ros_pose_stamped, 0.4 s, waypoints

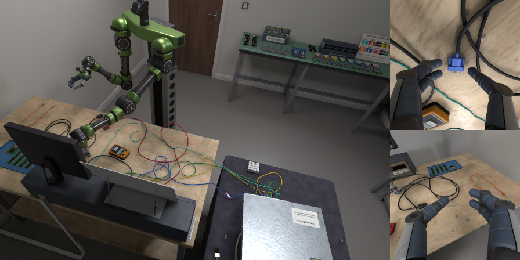R 522 -262 1079, 90 10 -42, 11 -99 -1, 38, tips 0 -20 145, 12 34 147, -12 34 147. L 730 182 889, 0 0 -100, -37 -93 0, 48, tips 0 33 145, 12 -32 146, -12 -31 146. Base. Camera 1038 1279 2107, -57 -42 -70, -66 75 8
right_pose: {position: {x: 0.5219, y: -0.2616, z: 1.0794}, orientation: {x: -0.842, y: -0.043, z: -0.536, w: 0.031}}
right_gripper: {position: 0.0377}
right_thumb: {thumb_x: 0.0000, thumb_y: -0.0204, thumb_z: 0.1454}
right_index: {index_x: 0.0115, index_y: 0.0343, index_z: 0.1467}
right_middle: {middle_x: -0.0115, middle_y: 0.0344, middle_z: 0.1466}
left_pose: {position: {x: 0.7305, y: 0.1817, z: 0.8885}, orientation: {x: 0.982, y: -0.191, z: -0.002, w: 0.000}}
left_gripper: {position: 0.0476}
left_thumb: {thumb_x: 0.0000, thumb_y: 0.0332, thumb_z: 0.1452}
left_index: {index_x: 0.0115, index_y: -0.0317, index_z: 0.1463}
left_middle: {middle_x: -0.0115, middle_y: -0.0313, middle_z: 0.1463}
base: {forward: 0.0000, left: 0.0000, turn_left: 0.000}

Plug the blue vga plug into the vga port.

right_pose: {position: {x: 0.5220, y: -0.2616, z: 1.0793}, orientation: {x: -0.842, y: -0.043, z: -0.537, w: 0.030}}
right_gripper: {position: 0.0378}
right_index: {index_x: 0.0115, index_y: 0.0342, index_z: 0.1467}
right_middle: {middle_x: -0.0115, middle_y: 0.0342, middle_z: 0.1467}
left_pose: {position: {x: 0.7309, y: 0.1800, z: 0.8742}, orientation: {x: 0.980, y: -0.197, z: -0.003, w: 0.000}}
left_gripper: {position: 0.0481}
left_thumb: {thumb_x: 0.0000, thumb_y: 0.0334, thumb_z: 0.1452}
left_index: {index_x: 0.0115, index_y: -0.0321, index_z: 0.1463}
left_middle: {middle_x: -0.0115, middle_y: -0.0316, middle_z: 0.1464}
base: {forward: -0.0001, left: 0.0002, turn_left: 0.000}
